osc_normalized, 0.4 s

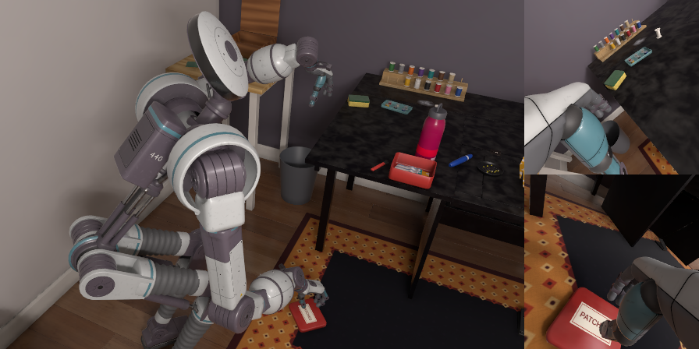R 601 -61 93, 1 0 -100, 99 -11 2, 42, tips 21 27 153, 30 89 155, 6 89 154. L 789 335 870, 0 0 -100, -87 -49 0, 119, tips 21 12 152, 30 -128 154, 5 -128 155. Base. Camera -211 -1102 1643, 38 73 -56, 90 -43 5

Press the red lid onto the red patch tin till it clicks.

[-0.025, 0.034, -0.176, 0.004, -0.006, -0.007, -0.26, -0.001, -0.083, 0.000, 0.000, 0.088, 0.001, 0.000, 0.089, 0.001, 0.000, 0.000, 0.000, 0.000, 0.000, 0.000, -1.00, 0.000, 0.000, 0.000, 0.000, 0.000, 0.000, 0.000, 0.000, 0.000, 0.000, 0.000, 0.000]
